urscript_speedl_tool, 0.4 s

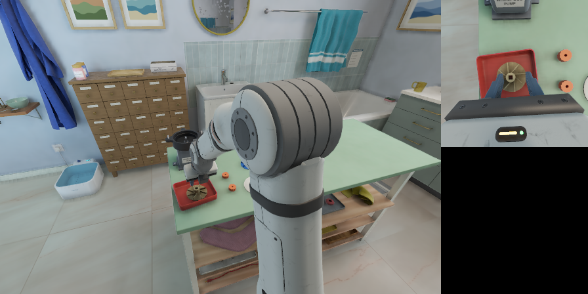R -86 527 552, -16 91 39, 93 1 37, 46. Camera 1419, 0 55 83, 100 0 0

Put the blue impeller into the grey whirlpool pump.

speedl(in_tool([0.066, 0.229, 0.019, -0.13, 0.03, 0.29]), a=5)
rq_move(148)
